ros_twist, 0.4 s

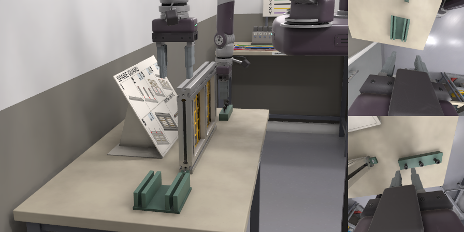R 349 -345 100, 0 0 -100, -1 -100 0, 28. L 353 416 338, 0 0 -100, -100 1 0, 52. Base. Camera 99 1432 537, 24 -93 -28, -97 -24 -3

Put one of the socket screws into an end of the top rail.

right_twist: {linear: {x: 0.000, y: -0.002, z: -0.007}, angular: {x: 0.00, y: 0.00, z: 0.00}}
right_gripper: {position: 0.028}
left_twist: {linear: {x: -0.001, y: 0.001, z: 0.000}, angular: {x: 0.00, y: 0.00, z: 0.00}}
left_gripper: {position: 0.052}
cmd_vel: {linear: {x: 0.000, y: 0.000}, angular: {z: 0.000}}
